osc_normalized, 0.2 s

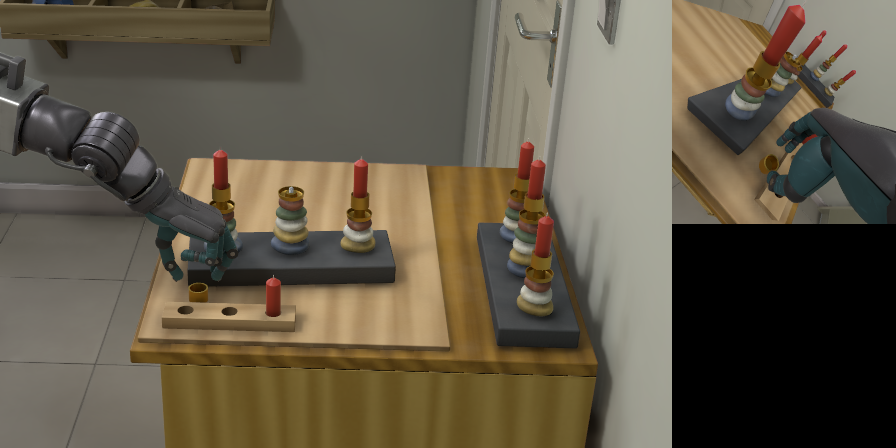R 624 -147 868, -1 0 -100, 100 9 -1, 37, tips 15 21 122, 24 74 123, 6 73 123, -8 31 79, -18 32 70. Base. Camera 639 -1483 1667, 12 87 -48, 99 -12 3

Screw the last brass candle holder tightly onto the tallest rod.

[-0.002, -0.004, -0.044, 0.000, 0.000, 0.000, 0.20, 0.000, 0.000, 0.000, 0.000, 0.000, 0.000, 0.000, 0.000, 0.000, 0.000, 0.000, 0.000, 0.000, 0.000, 0.000, 0.000, 0.000, 0.000]
